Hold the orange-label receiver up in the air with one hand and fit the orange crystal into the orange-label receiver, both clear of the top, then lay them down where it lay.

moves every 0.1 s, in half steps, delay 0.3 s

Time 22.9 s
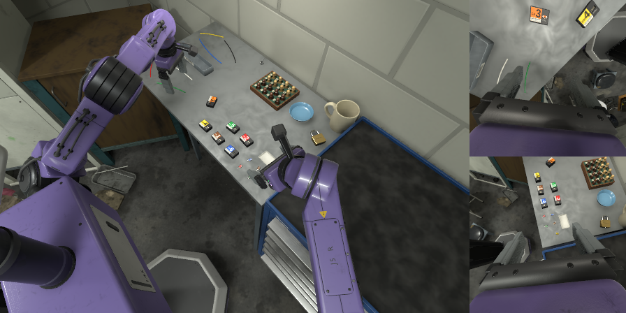C561 R514652331471577557581488557094e531631218 L441676427500600500465500406094e436597346

hold
hold
hold
hold
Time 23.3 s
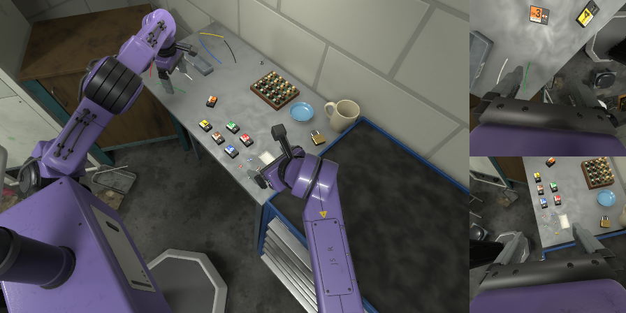C561 R514652331471577557581488557094e531631218 L441676427500600500465500406094e436597346

hold
hold
hold
hold
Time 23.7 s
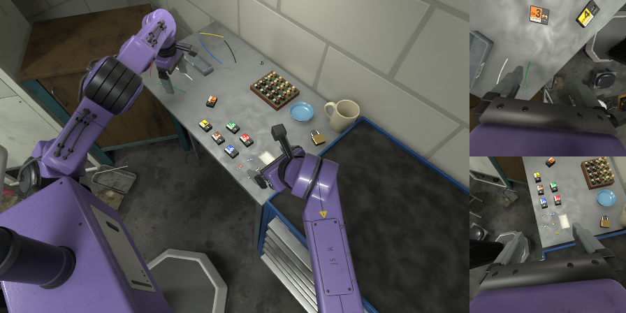C561 R514652331471577557581488557094e531631218 L441676427500600500465500406094e436597346

done
